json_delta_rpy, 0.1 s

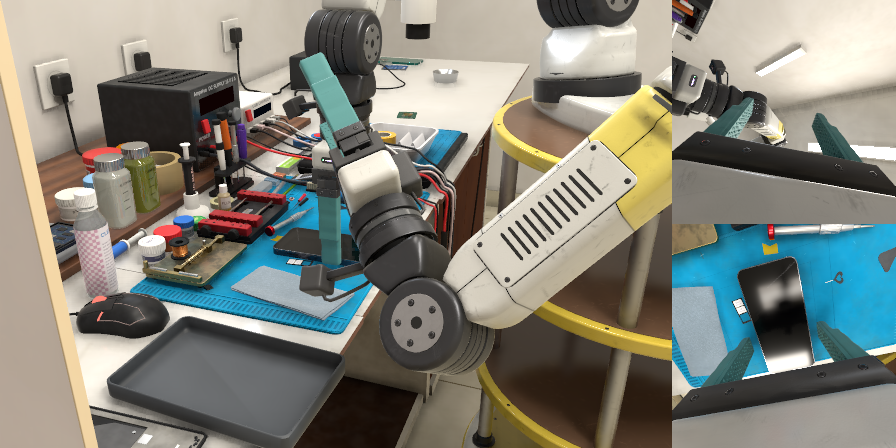R 572 -28 806, 0 0 -100, -71 -71 0, 95. L 652 104 1031, 1 -85 53, 38 49 78, 89. Camera 895 701 1186, -36 -84 -41, -92 40 -2

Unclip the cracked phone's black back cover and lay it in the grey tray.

{"right": {"position": {"x": -0.3, "y": -0.1, "z": -1.1}}}
